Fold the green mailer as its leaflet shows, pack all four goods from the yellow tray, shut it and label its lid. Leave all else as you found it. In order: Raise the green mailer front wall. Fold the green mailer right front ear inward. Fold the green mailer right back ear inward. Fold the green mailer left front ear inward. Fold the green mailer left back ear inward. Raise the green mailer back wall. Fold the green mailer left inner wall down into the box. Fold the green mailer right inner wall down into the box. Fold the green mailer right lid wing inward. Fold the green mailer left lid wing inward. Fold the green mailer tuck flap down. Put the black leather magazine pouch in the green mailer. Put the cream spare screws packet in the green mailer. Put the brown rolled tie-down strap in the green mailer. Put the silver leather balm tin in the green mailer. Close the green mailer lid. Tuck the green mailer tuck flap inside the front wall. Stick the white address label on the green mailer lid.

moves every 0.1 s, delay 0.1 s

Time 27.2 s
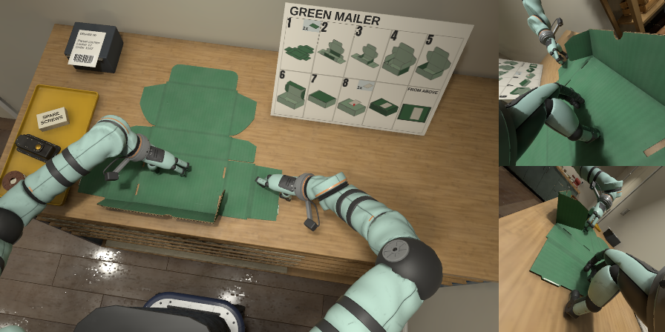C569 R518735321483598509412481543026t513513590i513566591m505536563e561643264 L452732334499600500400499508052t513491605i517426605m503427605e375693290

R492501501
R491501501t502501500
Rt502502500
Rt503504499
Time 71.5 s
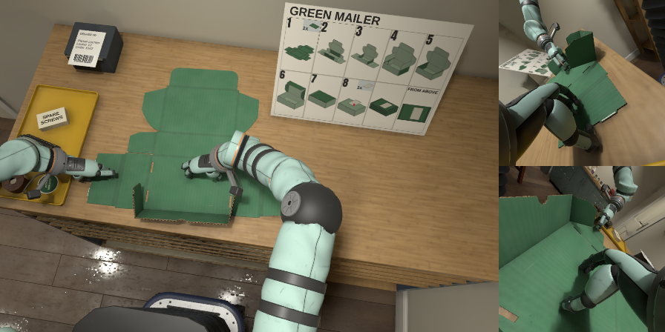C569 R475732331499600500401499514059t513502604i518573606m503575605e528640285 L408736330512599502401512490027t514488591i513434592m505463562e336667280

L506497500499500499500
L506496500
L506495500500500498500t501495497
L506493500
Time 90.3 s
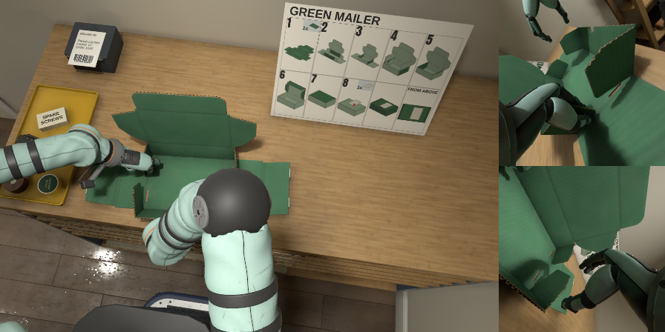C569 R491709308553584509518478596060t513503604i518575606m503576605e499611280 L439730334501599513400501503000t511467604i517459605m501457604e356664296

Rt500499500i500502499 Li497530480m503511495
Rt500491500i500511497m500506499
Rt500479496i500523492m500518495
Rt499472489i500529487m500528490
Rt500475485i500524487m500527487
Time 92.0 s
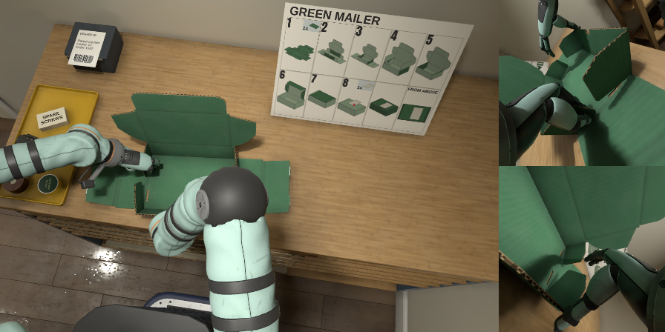C569 R492719315553585504521482596080t511481598i518593600m503596600e500620284 L439730334501599513400501503000t512467604i517459605m502457604e356664296

R502498515496499502500t502502501i500499502m500498502
R501500506495499501500i500497502
R500502500496500501500t501506503i500496502m500497502
R500504499t501498499i500504498m500503499
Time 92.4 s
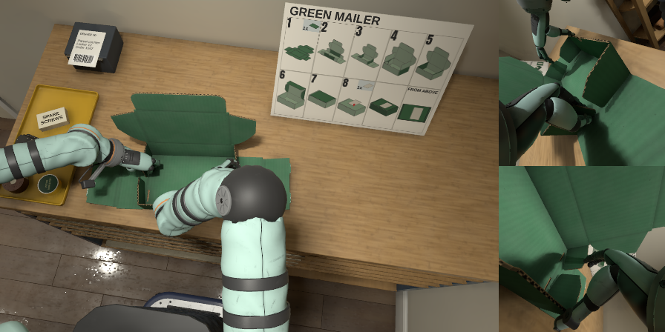C569 R492720319551586498521490597080t512482599i518592602m503594602e505621284 L439731334501599513400500503000t512467604i517459605m502457604e356664296

R500504500t502499500
R501503500500500500500
R501502499t504501501
Rt503501501
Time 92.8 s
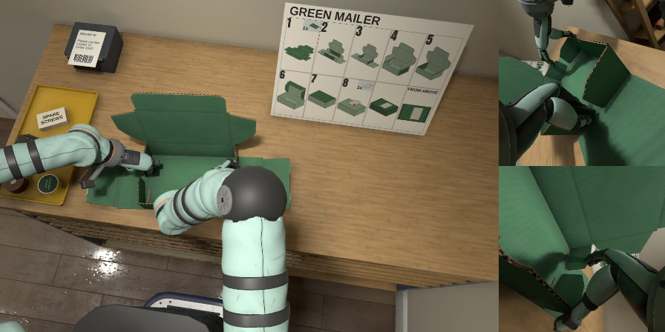C569 R492721319551586498521490597080t512481599i518597600m503598601e505622285 L439731334501599513400500503000t512467604i517459605m502457604e356664296

R501501499
Rt502501501
hold
Rm501500500
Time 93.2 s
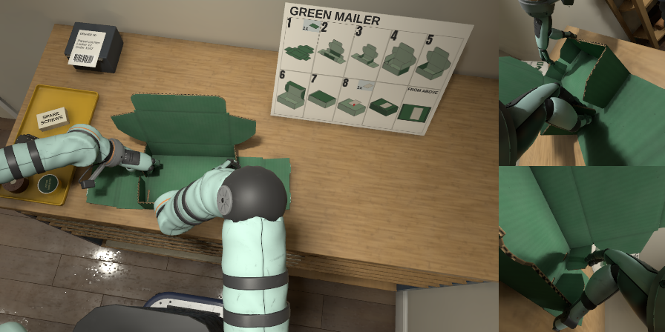C569 R492721319551586498521490597080t513480599i518597600m503598601e505623285 L439731334501599513400500503000t512467604i517459605m502457604e356664296

R501502499t502502500
hold
R501502499t502502500
R501503499m502500500
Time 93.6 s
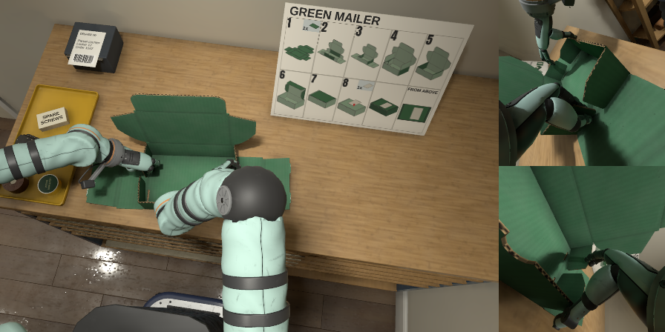C569 R492721319551586498521490597080t514482599i518597600m502598600e504623285 L439731334501599513400500503000t512467604i517459605m502457604e356664296

Rt501501500
Rt501500500m503500500
Lt508463476i497530479m502510495
hold
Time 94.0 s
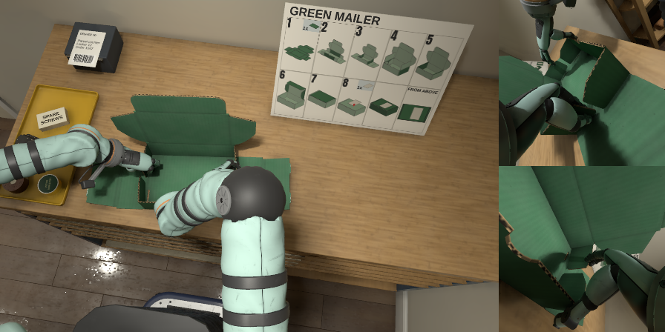C569 R492722319551586498521490597080t513482599i518597600m503598600e504623285 L439731334501599513400500503000t512467604i517459605m503457604e356664296

Rt501500501 Lt505472486i498523487m501507497
R500502499m503500501 L501498498t501491497i499507497m499502499
Rt501500501 L501497499t500501500i500499500m499500500
R501502499t501500500i499500500 L501498499m499499500
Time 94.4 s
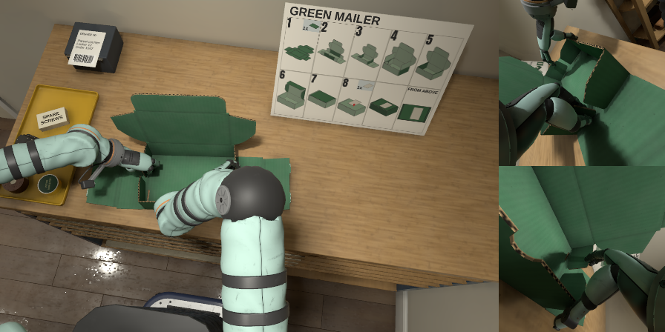C569 R492722319551586499521489597080t512481599i518597599m503599601e504624285 L439730334501599513400500503000t511470604i517458605m502456605e356664296

R501503499 Lt501501499i500498500m499498499
Lt501501499i500498500m499497499
Lt501505500i500492500m500493500
R502503499m504498500 Lt501512500i500486500m500488501
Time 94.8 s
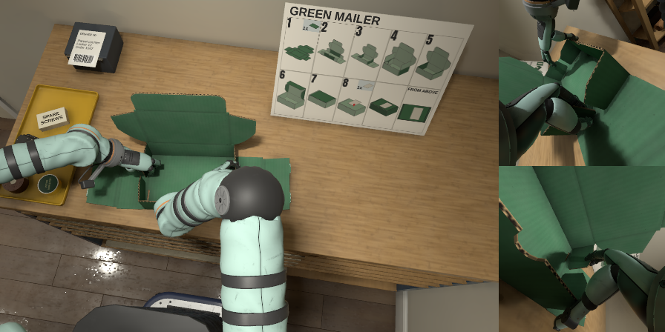C569 R492722319551586499521489597080t512481599i518598599m503599601e504624285 L439730334501599513400500503008t512473604i517453605m501451604e356664296

Lt501515501i500482500m500485501
R501503500t502501500m504497500 L501498499t500513501i500484500m501486501
R501503500i498499501m504497501 Lt500507500m502490500
R502503499 L501498499t500503500
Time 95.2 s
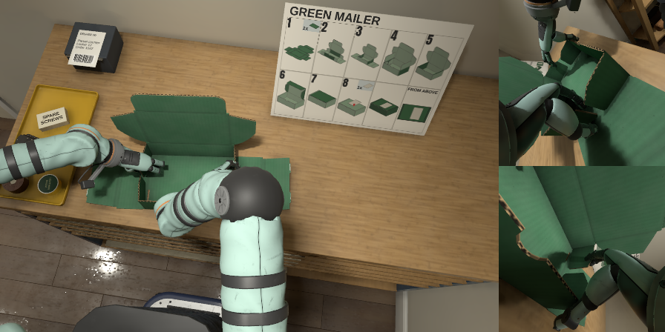C569 R492723319551586499520489597080t513482599i519598599m503598600e504625285 L439730334501599512400500503038t512486605i517436605m502436605e356664296

R502503499t502500500 Lm501498500
Rt503500500i497499500m505498501
Rt501500500m505498501
R502503499t502500501i496499500 L501496500t500502500i500498500m500498500
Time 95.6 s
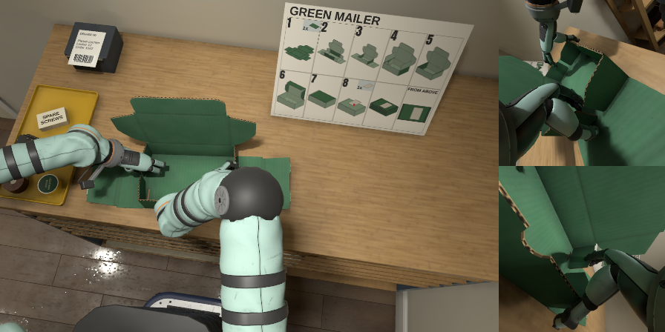C569 R492723319551586499520489597080t514482599i519597600m503598601e504625285 L439730334501599513400500503041t512487604i517434605m503434605e356664296

Ri496499500 L501482500t500505500i500495500m500495500
Rt501500501 L500467500
R502503500t502501500 L497456499500497499500
Ri495499500m506498501 L491454498500492497500
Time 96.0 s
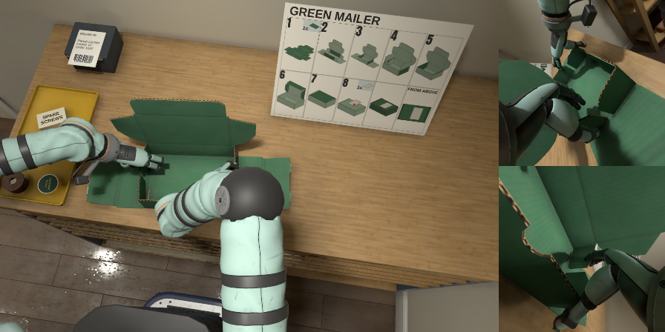C569 R492724319551586499520489597080t514481599i519597600m503598601e504625285 L437715334502599513400502499050t512492604i517430605m503429605e353656295

R501503499 L472470497499481491500
L453489496497469485500
R500502499 L444500495497465483500
R501502499i495499500 L446507494499467483500
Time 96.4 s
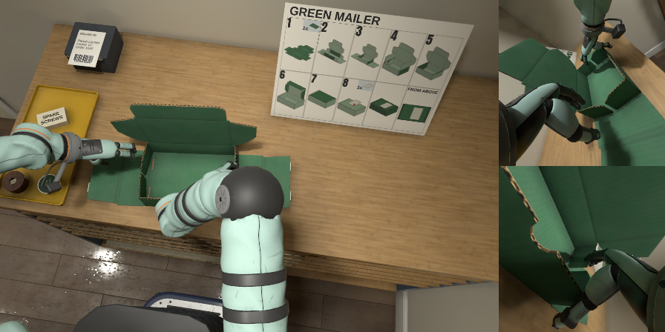C569 R492724319551586499520489597080t514482599i519597600m503597601e504626286 L420710333515598514410519461050t512492604i517429605m503429605e334650281

R502503499m506499500 L455521495502479483500
L466535496506491484500
R502504499i494498500 L479541497509497486500
Rt502499500m507499500 L492538497510500488500
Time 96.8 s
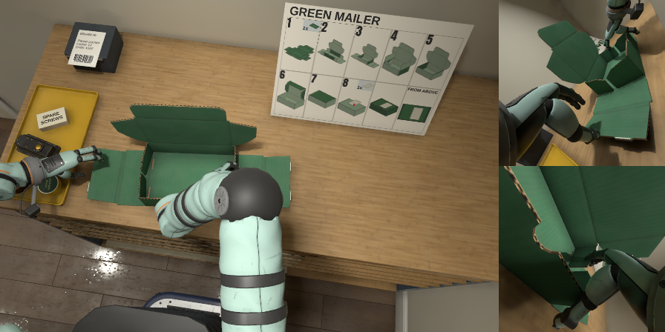C569 R492724319551586499520489597080t514482599i518598599m502598601e504626286 L405725331537589527428545448050t512492604i517429605m503429605e325658268

L504523497507503491500
L513508497504505495500
L518501498501506498500
Ri494497501 L517498499500506500500
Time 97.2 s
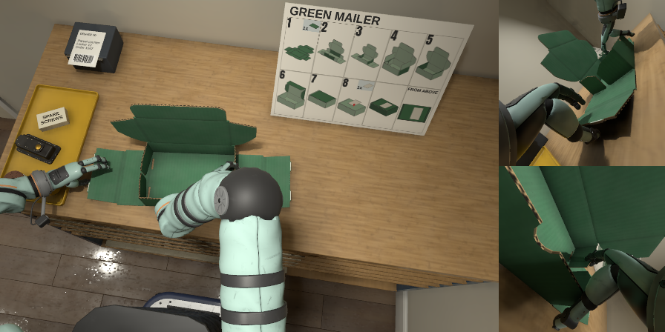C569 R492724319550586499520489597080t514481599i518598599m503598601e504626286 L410729331545585528428553455050t512492604i517429605m503429605e327663271

Rm508498501 L511497499500504500500
hold
Lt501499500
hold
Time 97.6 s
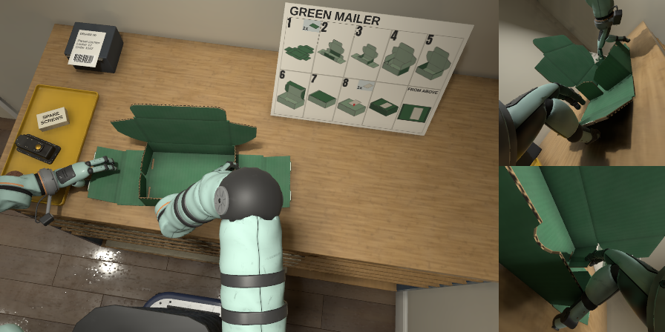C569 R492724319550586499520489597080t514481599i518598599m503598601e504626286 L412728330546585527427553458050t512492604i517429605m503429605e329662273

Ri494496501 L502498500
Rm509498500 L505490500500502501500
L509481501499504501500
L510478501499504502500
Ri494496502 L510479500499503502500
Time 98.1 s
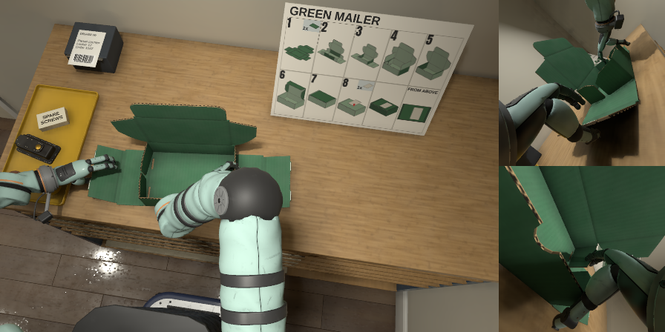C569 R492724319551586500520489597080t514481599i518598599m503598600e504626286 L415722331546586524424552461050t513492604i517429605m503429605e330656275

L512478499499502502500
Rt500503501i498497501m504498500 L514476499499502502500
Rt499506502i499496501m502497501 L518476499499502502500t501498500
Rm501497501 L523477499498502503500
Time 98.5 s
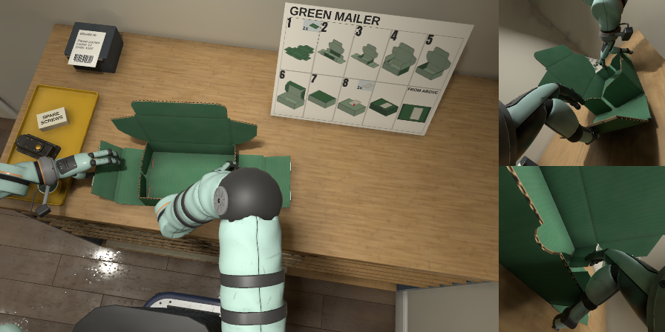C569 R492724319551586500520488597080t512482599i519599599m502599600e504626286 L421712330544587521421549462051t512493604i517429605m503429605e332649278

L527478499498502503500
L530480498499502503500
L531483498499503503500
R502503499i499498501 L532487498498503503500t501497501
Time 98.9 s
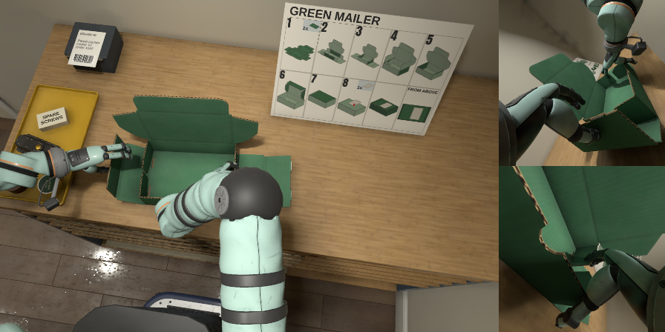C569 R492725319550586499520489597080t511485600i519596600m501597600e504626286 L433704330540590518418544464051t512493604i517429605m503429605e338644284

L533491498498503503500t501497501
Rt502502501 L533495498499503504500
Rt502503501i499498501m502498501 L532498499499502503500t501497500
R502503499t502504502i499497501m502497501 L528501499499502502500
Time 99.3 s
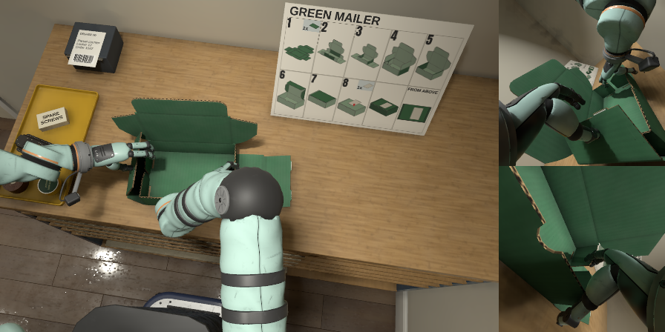C569 R492725319550586499521490597080t510487600i519595600m501597600e504626286 L445702329536592514414539467050t513492605i517429605m503429605e348642293

Rt503501501i499498501m502498501 L516501499
Rt503499500m503500500
Rt503498500i499500500m503499501 L501499499t501500499
Rt503498500
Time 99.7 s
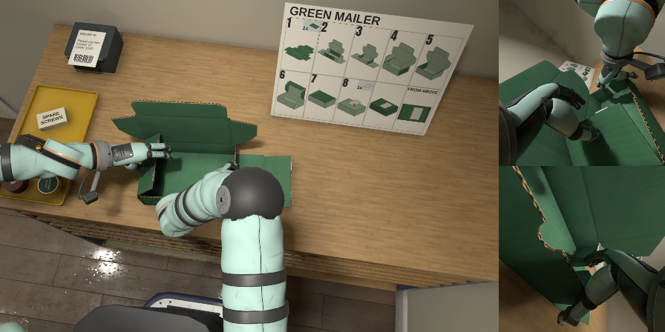C569 R492725319550587499520490597080t510487601i519595601m501596601e504626286 L451703329535593513413538468048t513490605i517429605m503429605e351643294

Rt503497500i499501500m502499501 L499499500t500498500i500503500m500503500
Rt503498499 L487499502501499499500t500496500i500505500m500505500
Rt503498499 L472498504501497498500t500498500i500501500m500501500
Ri499501499m502499500 L460498506501496498500t500488499i500506500m500503500
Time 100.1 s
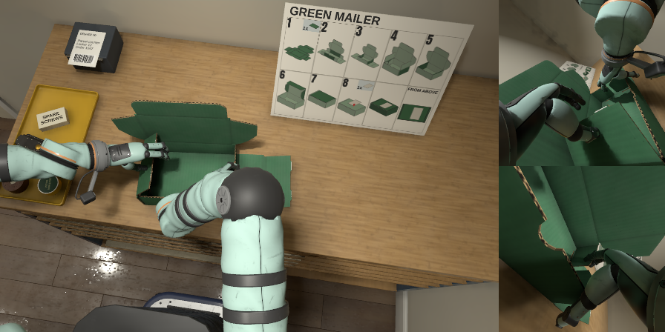C569 R492725319550587499520490597080t511484600i519595601m501597601e504626286 L446703330536592514414539467044t513489604i517433605m503432605e346642291

L454498505501496498500t500486498i500508499m500504499
L452498502499495501500t500493499i500504499m500502499
L453498499498494504500t500506501i500498500m500500501
L454500497497494506500m500499501
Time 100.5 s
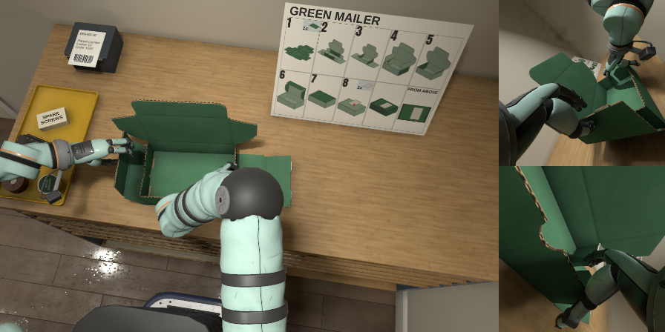C569 R492725319550586499520490597080t511483600i519596600m501597601e504626286 L425702332536592517417540461029t513479603i517438605m503435604e337631281

L455504497495494508500
L460513500493496512500
L467523502493499513500
L482529502496500509500
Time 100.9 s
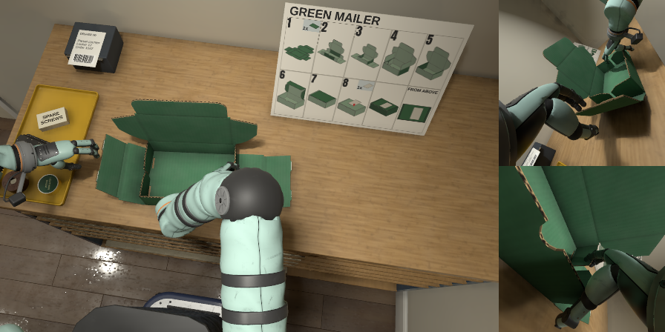C569 R492725319550586499520490597080t511483600i519596600m501597601e504626286 L404708331520597511415523452040t513487605i517435605m503434605e341619280

L499530500500501502500
L517518501505504496500
L529503503509507493500
L531490504509511494500e501517507
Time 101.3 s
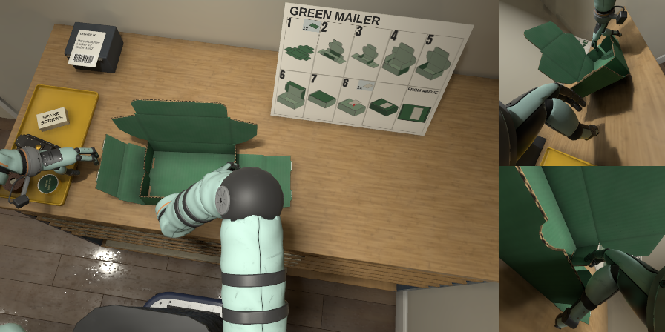C569 R492725319550586499520490597080t512483600i519596600m501597601e504626286 L410717332524596515413529459040t513487605i517435605m503434605e338632282

L528482504507513495500e513497511
L529482503505514495500e520490515
L530486503504515494500e523496518
L532491503503515494500e522502518
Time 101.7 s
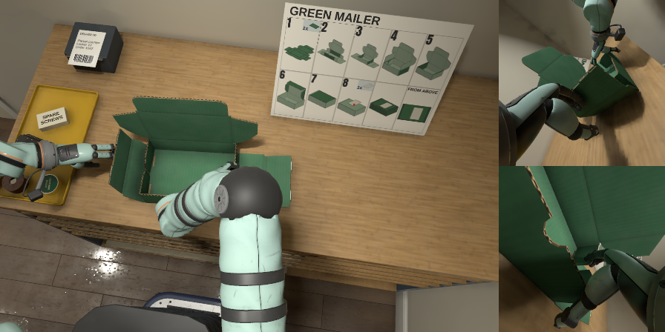C569 R492725319551586499520489597080t513483600i519597599m501597601e504627286 L421711334534592517410537478040t513487605i517435605m503434605e346630288

L532495503503514494500e523509518
L532499503503512493500e521515517
L531503502503509493500e519518515
L524509500502505493500e513522511
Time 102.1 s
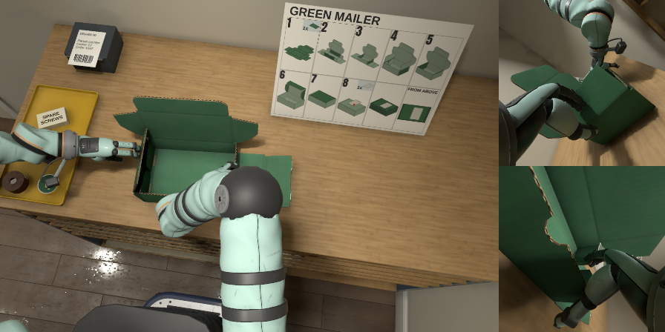C569 R492725319551586499521489597080t513483600i519597599m501597601e504627286 L435710335546588513412547498039t513487605i517436605m503434605e355635295

L516512499501501494500i501498500
L511513500501501497500
L508514500501503501500i501497501
L507512500501502509500i500497501
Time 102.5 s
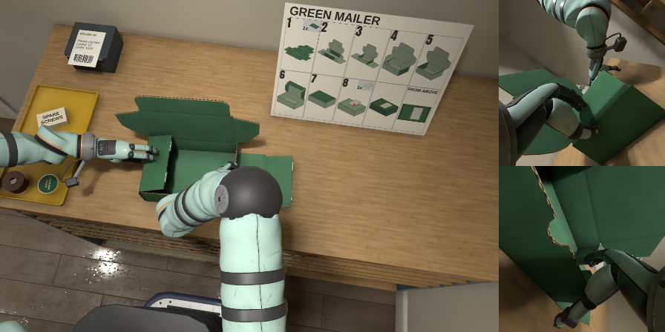C569 R492725319551586499521489597080t513483600i519597599m501597601e504627286 L442715336552584512415552503040t513487605i518435605m503434605e358643298

L507511499501500516500
L506509499501500519500
L505508499501500519500
L504507499501500518500
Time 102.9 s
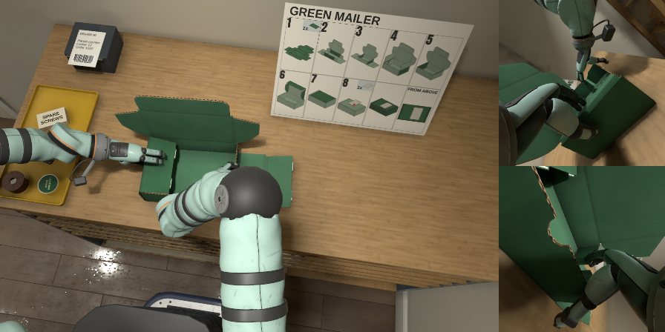C569 R492726319551586499521489597080t513483600i519597599m501597601e504627286 L444721336529595513404529505041t513487605i518433606m503434605e369635301

L503505499501500516500
L501502499501500510500i500501499
Li500502499m500501500
hold
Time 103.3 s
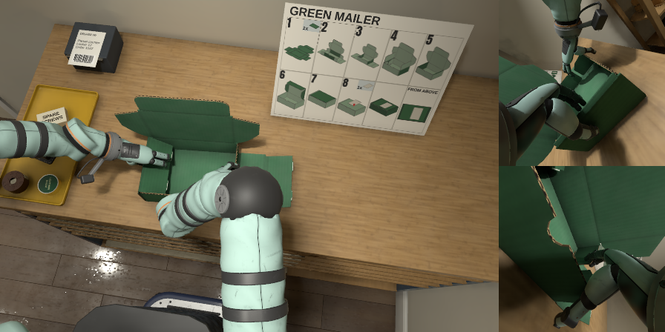C569 R492726319551586499521489597080t513483600i519597599m501597601e503627286 L444723336515598514401514505041t513487605i518433605m503434605e377629302

hold
hold
L501499499i500501500
L501500503500501502500t500499500
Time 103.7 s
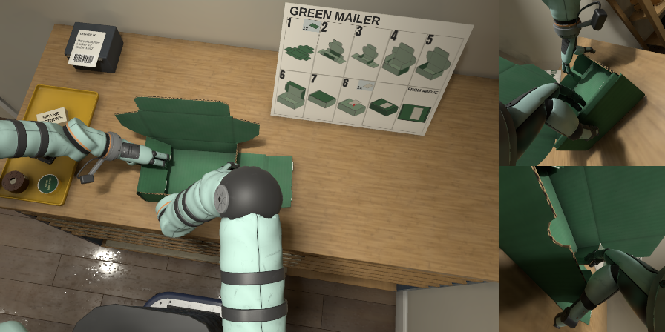C569 R492726319551586499521489597080t513483600i519597599m501597601e503627286 L444723336515598514401514505041t513488605i518434605m503434605e377629302

L502502509500502504500t500492499i500504500m500503499
L501502510500503506500
L499501505501501506500i500504500
L497501501501500505500t500493499i500505500m500503500e505499500
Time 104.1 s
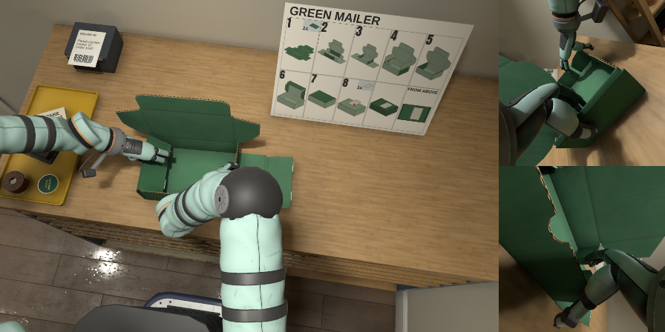C569 R492726319551586499521489597080t513483600i519597599m501597601e503627286 L444724339509599513401508508036t513484604i518435605m503436605e384627302

L496501499501500505500i500506499m500504500
Rt500499500m503500500 L496502499501500504500
L496503499500500503500i500506499m500504499
L497503500
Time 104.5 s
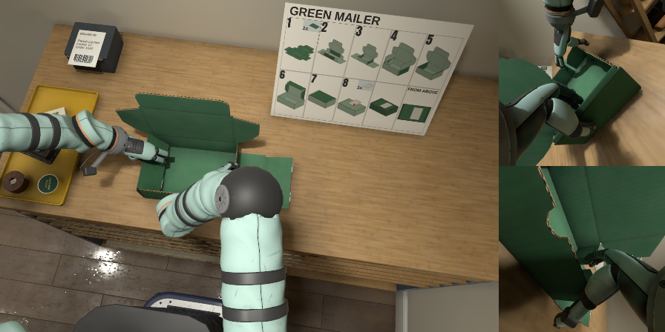C569 R492726319551586499521489597080t513482599i519597599m501597601e503627286 L442725339503599514400501508029t513479604i518438605m503438605e386626302

L498503499500500501500t500497500m500502500e498505501
Rt500501500 L498503499t500497500m500502500
R500500499m502498501 L498503499i500503500
Rm502499501 L498502500t500497499i500503500m500502500
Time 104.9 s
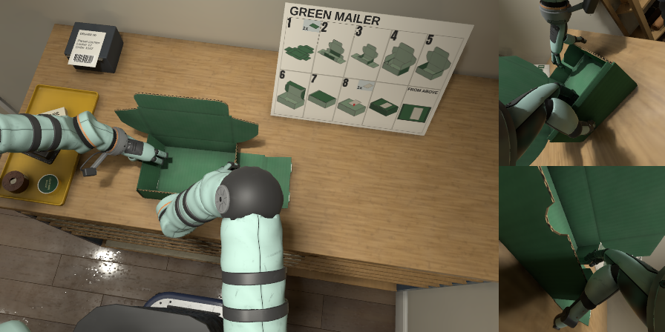C569 R492726319551586499521489597080t513482599i520597599m501598600e503627286 L441727339501599514400500508023t513476604i518441604m503441604e385628303

Rt500503501i498498501m502498501 Lt500497499i500504500m500503500
Ri498497501 Lt500496499i499505499
Rt500503501 Lt500495499i499506499m500503500
L499500499t500494499m500504499
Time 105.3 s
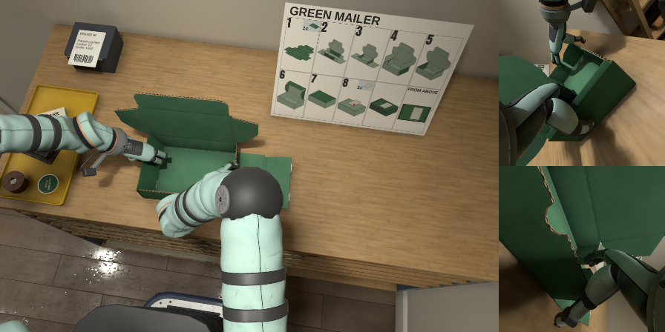C569 R492726319551586499521489597080t513484600i519597600m501597601e503627286 L441727339501599514400500508020t513475603i518442605m503442605e385628303

Lt501493498i500507499
Lt501492498i500508499m500505499
Lt501491498i500508498
Rt500499500i498499501 Lt501490497i500509498m500505499
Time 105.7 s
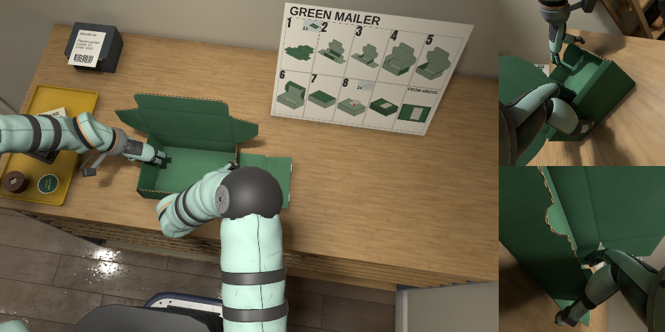C569 R492726319551586499521489597080t513486600i519596600m501597601e503627286 L441727339501599514400500508018t513473603i518443605m503443605e385628303

Lt501488497i500510498m500506499
Rt500498500 Lt501487496i500510497
Lt501486496i499511497m501507498
Ri499500500 Lt502485495i499512497
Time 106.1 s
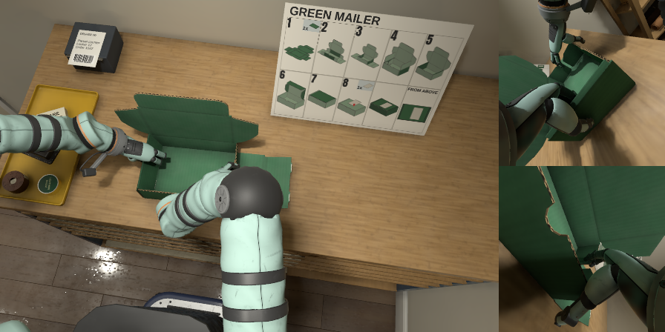C569 R492726319551586499521489597080t512484600i519596600m501597601e503627286 L441727339501599514400500508016t513473603i518444605m503444605e385628303

Ri499499500m503498501 Lt502484494i499512496m501507497
hold
L500498499t502482493i500513495m500508497
hold
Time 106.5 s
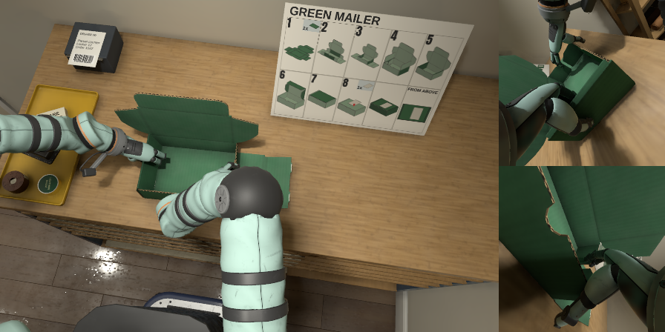C569 R492726319551586499521489597080t512483600i519596600m501597601e503627286 L441727339501599514400500508015t513472603i517445605m504445605e385628303

Lt502480492i499515495m500509497
hold
Lt503478491i499516495m500510497
Lt503477490i500517494m500510496
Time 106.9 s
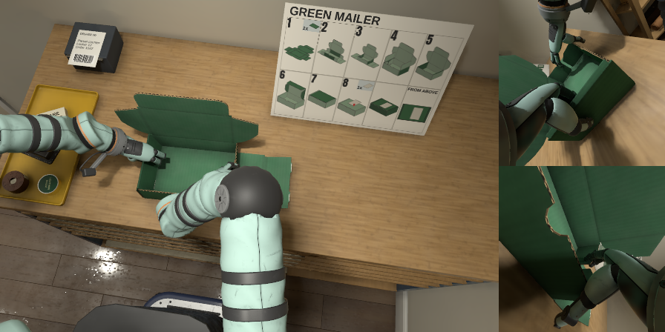C569 R492726319551586499521489597080t512483600i519596600m501597601e503627286 L441727339501599514400500508014t513472603i517446605m503445605e385628303

Lt503475489i500518494m500511496
hold
Lt504474488i499518493
hold
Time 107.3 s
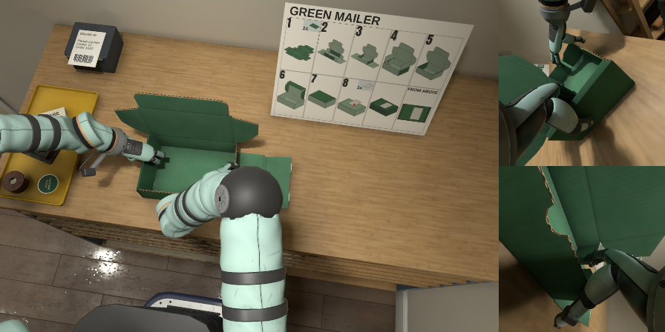C569 R492726319551586499520489597080t512483600i519596600m501597601e503627286 L440727339501599514400500508012t513471603i518447605m503446605e385628303

Lt504473487i498519492m501511495
Lt504472486
Lt504471485i499520491
Lt505471485i501521491m501512495
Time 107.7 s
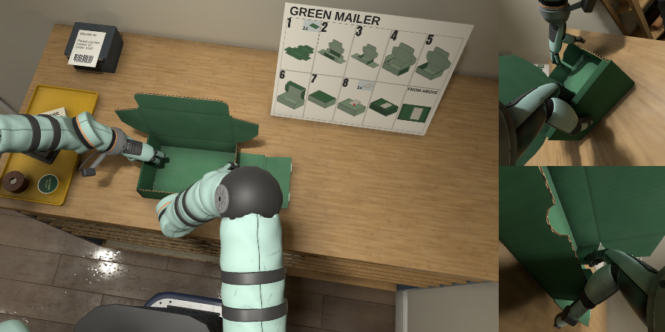C569 R492726319551586499520489597080t512483600i520596600m501597601e503627286 L440727339501599514400500508011t512471603i516447605m503446605e385628303

Lt505470484i500521490m500513494
L501498498
Lt503470483i494520490m500511494
R501497499 Lt504469482m501511494
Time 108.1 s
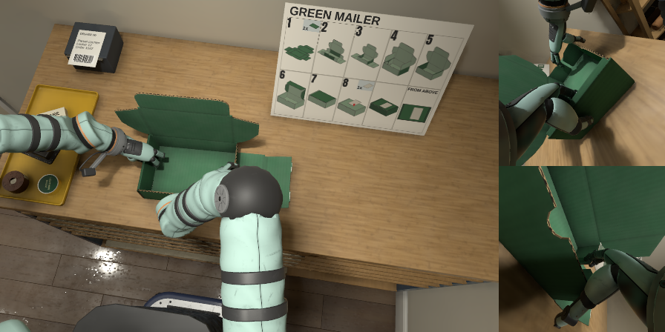C569 R492726319551586499520489597080t512483600i520596600m501597601e503627286 L440727339501599514400500508009t514470603i522449605m503448605e385628303

R501484499e515495499 Lt505468481i497521489m501512494
R500469499499498501500e522484495 Li501523489
R495464498497489504500t500498498i499502499m501502499e528477491 Lt506469482i502524488m501515493
R489465498495478507500e539476487
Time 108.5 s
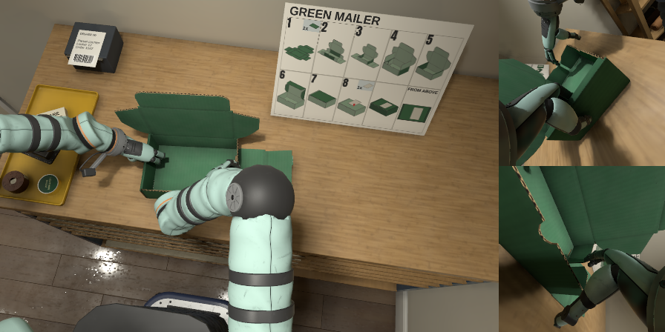C569 R491715319548588501513492599080t513483600i518596600m504596602e512619283 L441727340501599514400500508006t513468602i516449604m502449604e385627303

R504508498501505498500t500498499m500502499e491510504 L500498498
hold
hold
hold
